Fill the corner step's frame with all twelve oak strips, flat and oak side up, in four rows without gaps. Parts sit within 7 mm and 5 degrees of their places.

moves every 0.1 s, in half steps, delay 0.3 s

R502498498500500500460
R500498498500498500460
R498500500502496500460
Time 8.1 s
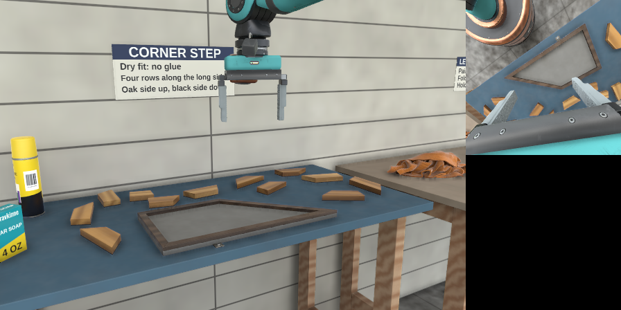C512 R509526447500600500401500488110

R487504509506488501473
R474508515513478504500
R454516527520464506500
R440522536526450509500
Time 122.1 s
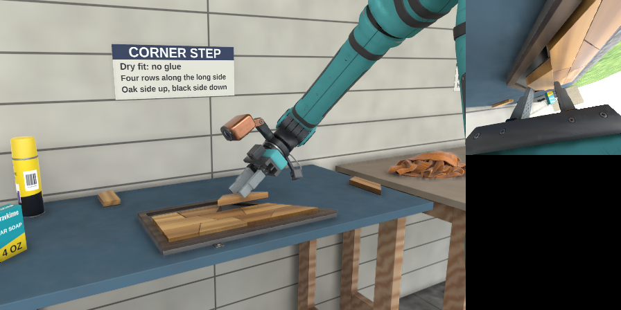C512 R500572464433562459544488411042

R502506498
R500506498
R499504494
R496502491
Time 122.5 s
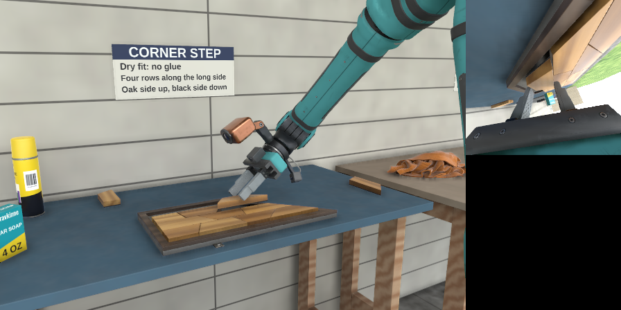C512 R500573464433562459545489411042

R496498491
R497498494
R499502496
R500506498
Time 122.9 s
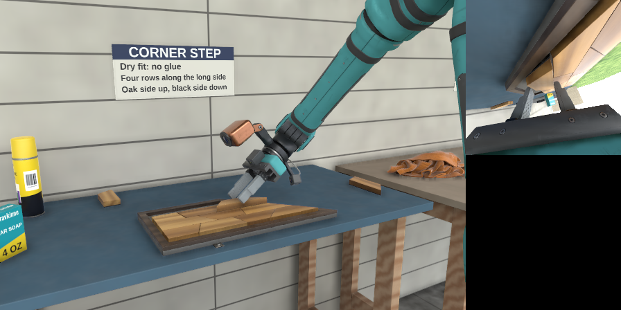C512 R499575464433562459545489411042

R502506498
R502506500
R502506500
hold
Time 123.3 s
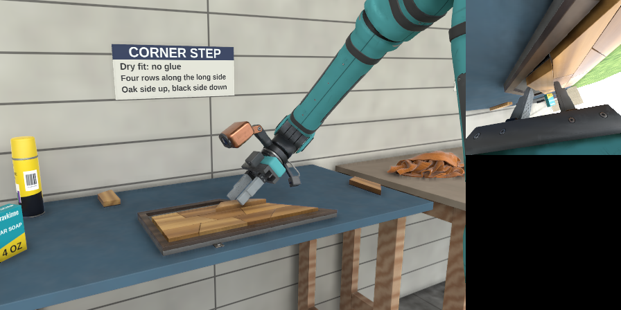C512 R499576463433562459545489411042

hold
R502498500
hold
hold
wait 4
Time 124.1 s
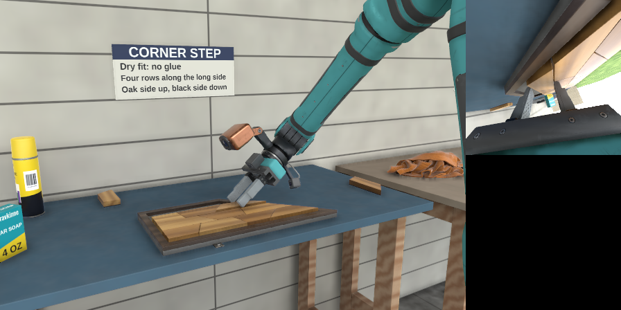C512 R499577463433562459545489411042

hold
hold
R502498498500500500516
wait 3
R502498498
R503500493
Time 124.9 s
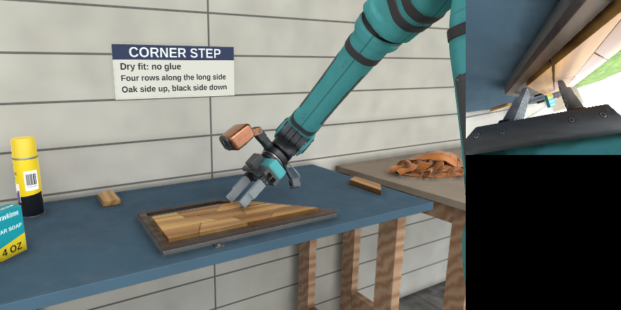C512 R499577463433562459545489411058

R504500489
R506498489
R506498491
hold
R501496496
R502490498
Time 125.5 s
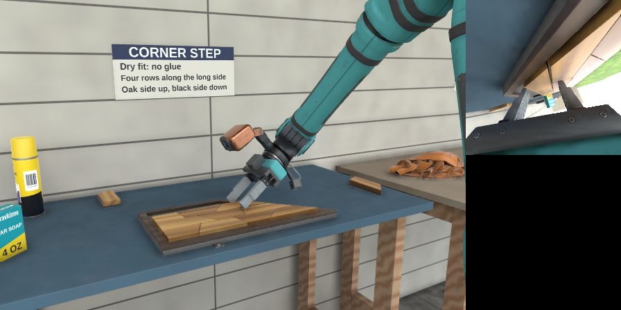C512 R499577462433562459545489411058

R500482498
R500474498
R494470501500506500500
R485468505500516500500
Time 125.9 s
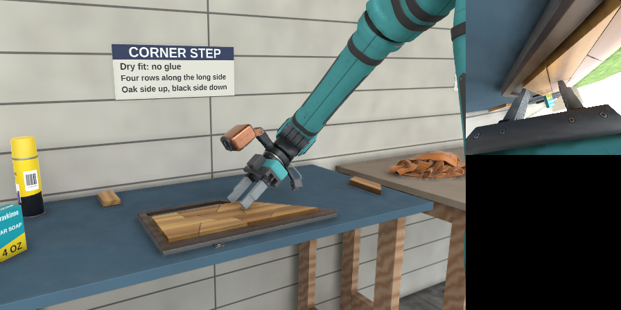C512 R500577461433562459545489411058

R468470512502530500500
R448476518504546499500
R432484525504560497500
R420492529505568493500
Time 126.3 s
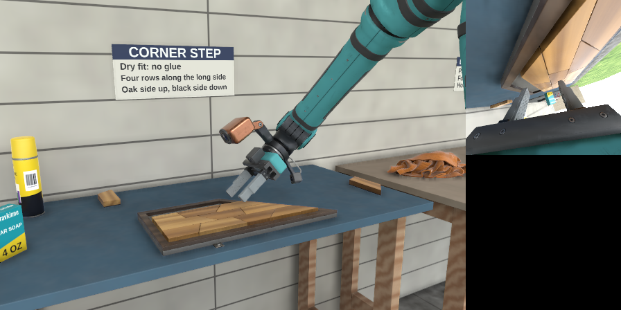C512 R498572462432562461541489410058

R415494535504570487500
R411498535503568481500
R413498535502562477500
R415498533500554478500
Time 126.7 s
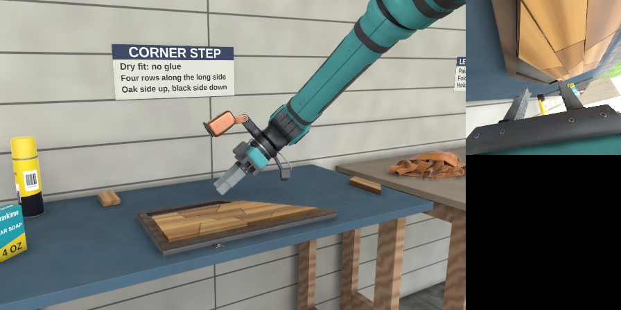C512 R489569465425564482514489402058

R418496530498546480500
R420496529499542484500
R418496530499540486500
R416496530500540492500
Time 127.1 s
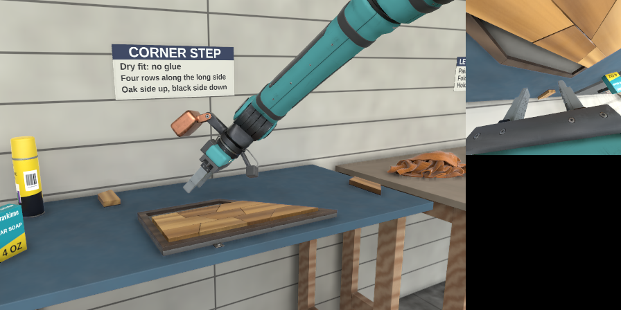C512 R471570473435575515468491406058

R415496533502538498500
R413496533507534503500
R412494531509530506500
R412496531514526508500
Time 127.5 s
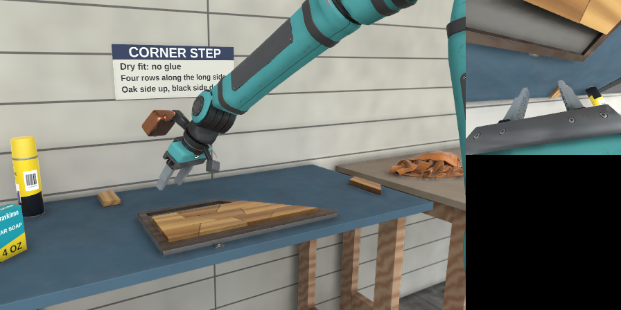C512 R457570478447580528447494416058

R414496531516524509500
R416498530518522511500
R418500528519520513500
R424506527519520513500
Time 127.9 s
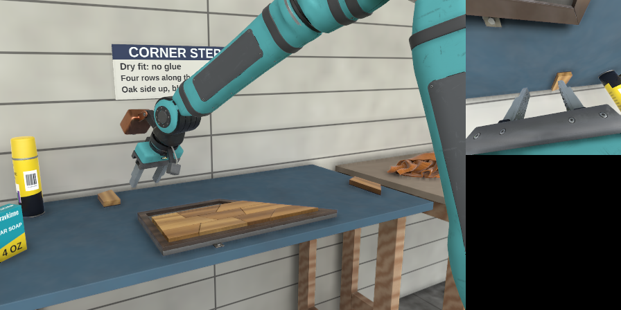C512 R438570484454578543429497430058

R429508524518522511500
R443516519516520509500
R454518515513518506500
R473522509509512504500
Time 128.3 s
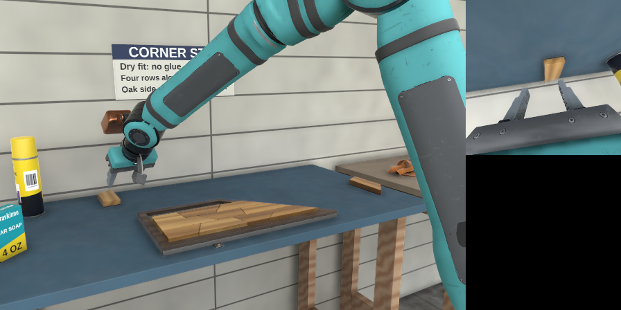C512 R423570490456569557420499440058

R487518505
R498514500
R502506500
hold
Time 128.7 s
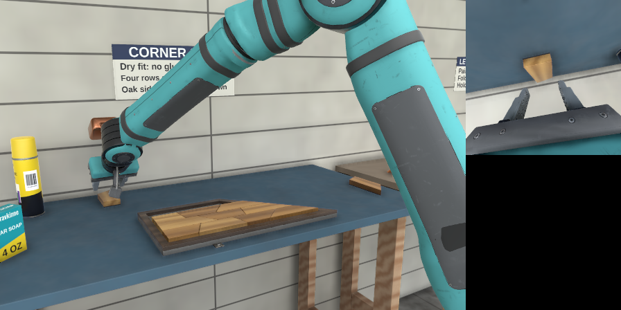C512 R413574493461562568414500449058

hold
R502498500
R502500500
R502504500
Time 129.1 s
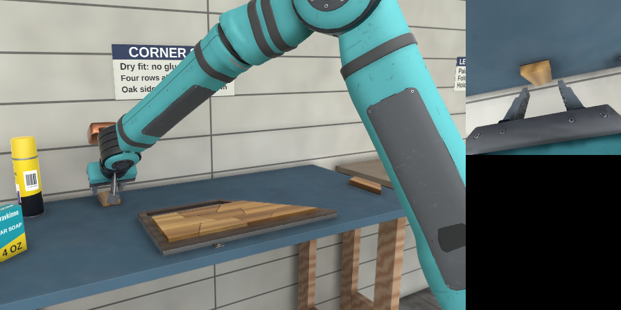C512 R413577493461562568413500450058

R504506499
R504510499
R502508500
R502506500
R502502498
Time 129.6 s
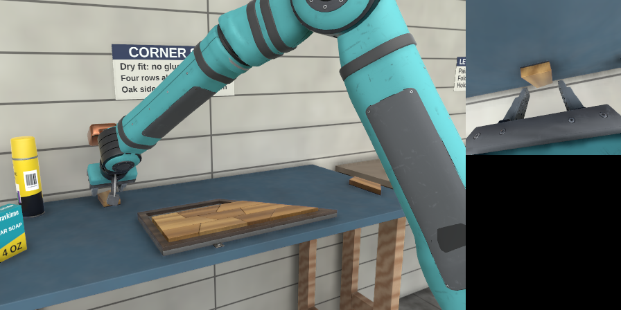C512 R413578494461562568413500450058

hold
R502498498
hold
hold
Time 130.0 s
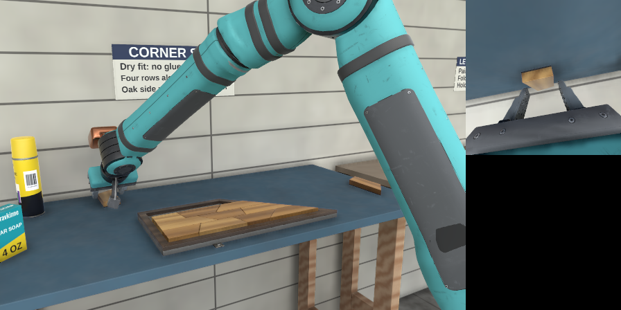C512 R413580494461562568413500450058

R502496500500500500472
hold
hold
hold
R502492498
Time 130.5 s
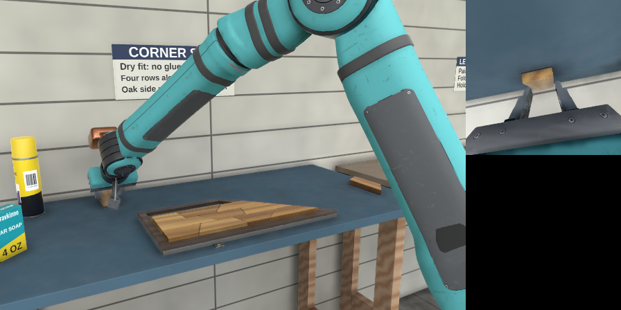C512 R413580494461562568413500450042

R502484498
R502472498
R502460498
R507452495500504500500
R515450491500512500500
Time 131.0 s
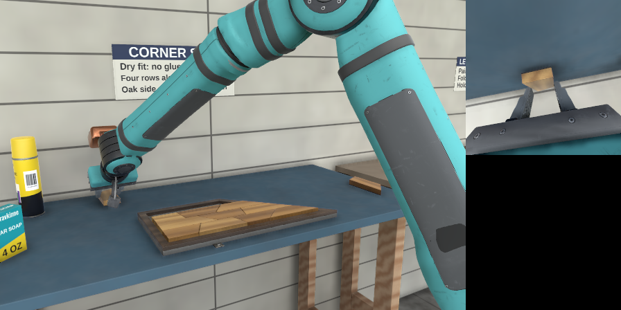C512 R413579494461562568413500450042

R527458481502524500500
R543470469502540498500
R559482456501556496500
R571490446501568496500
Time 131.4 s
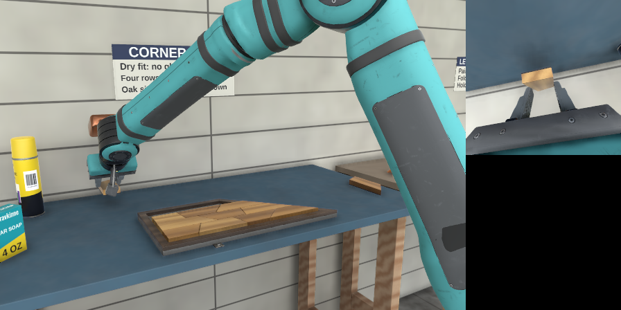C512 R414572493463562569412500452042

R578496440501574494500
R582498440501578494500
R584498437499580492500
R584498437499580492500
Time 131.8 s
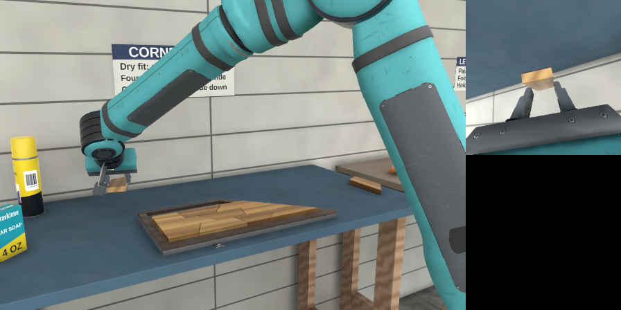C512 R425568485491562578401502488042

R581496436499580492500
R584498437497580494500
R582500438497578494500
R580500438497576494500
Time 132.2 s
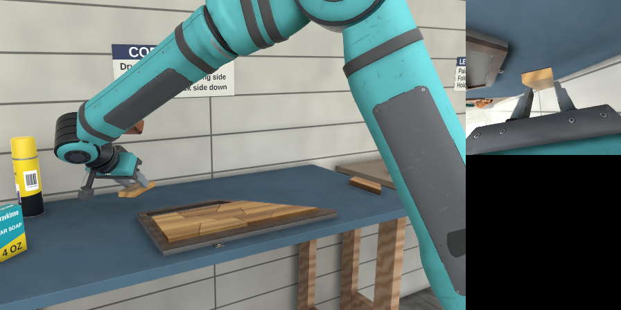C512 R440568474532562572407505537042

R569504444497568494500
R557508455497556496500
R541510468498540498500
R525510481498524498500
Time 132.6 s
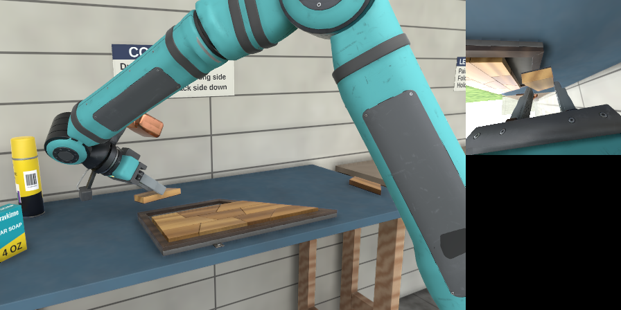C512 R453569464560562551431508572042

R512508490498512498500
hold
R504500497
hold
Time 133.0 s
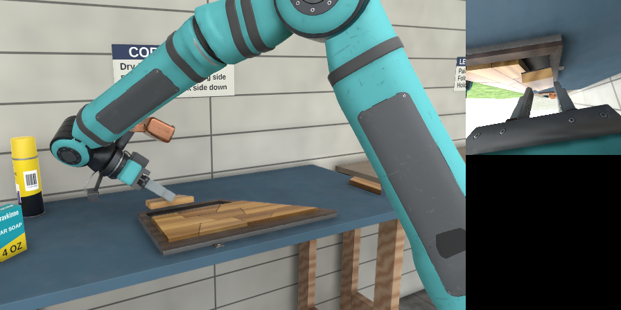C512 R461571457573561530455510588042

R502498500
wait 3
R502498498
R502502498
R500504498
R500506498
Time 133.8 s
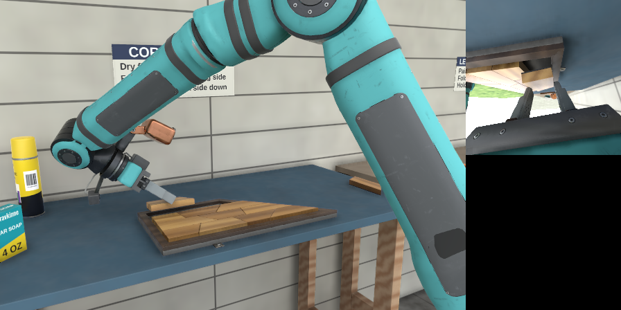C512 R462572457573561529456511589042

R500504498
R502504500
R502502500
R504502497
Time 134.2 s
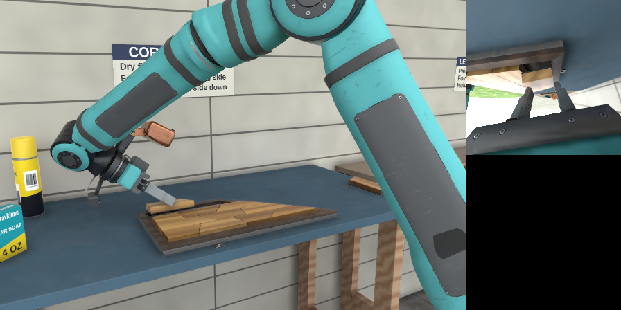C512 R461573457573561529456511589042

hold
hold
R502500498
R502504498
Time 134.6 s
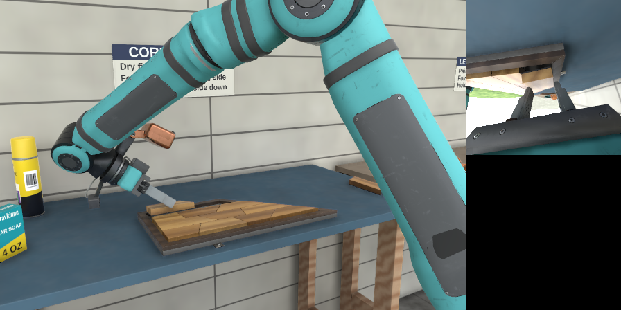C512 R462574457573561529456511589042

R502506498
R502506500
R502506500
R502506500
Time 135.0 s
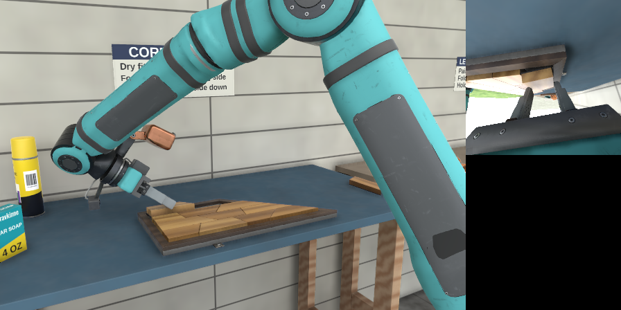C512 R462575457573561529456511589042

hold
R502500498
hold
hold
